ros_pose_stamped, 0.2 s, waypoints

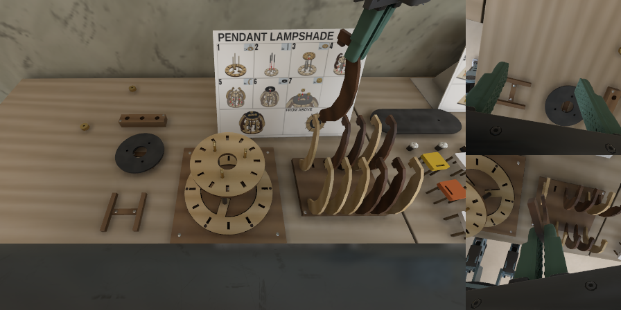R 487 -194 354, 0 0 -100, 43 -90 0, 5. L 394 425 280, -2 21 -98, 100 5 -1, 76. Base. Head 0 57. Camera 177 0 533, 54 0 -84, 0 -100 0
right_pose: {position: {x: 0.4869, y: -0.1944, z: 0.3539}, orientation: {x: -0.976, y: -0.218, z: 0.000, w: 0.001}}
right_gripper: {position: 0.0048}
left_pose: {position: {x: 0.3943, y: 0.4255, z: 0.2796}, orientation: {x: -0.687, y: -0.719, z: -0.070, w: 0.079}}
left_gripper: {position: 0.0761}
base: {forward: 0.0000, left: 0.0000, turn_left: 0.000}
head: {pan: -0.001, tilt: 0.995}

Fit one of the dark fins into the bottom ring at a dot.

right_pose: {position: {x: 0.4940, y: -0.1584, z: 0.3319}, orientation: {x: -0.911, y: -0.413, z: 0.000, w: 0.001}}
right_gripper: {position: 0.0001}
left_pose: {position: {x: 0.3944, y: 0.4257, z: 0.2796}, orientation: {x: -0.687, y: -0.719, z: -0.069, w: 0.079}}
base: {forward: 0.0001, left: 0.0000, turn_left: 0.000}
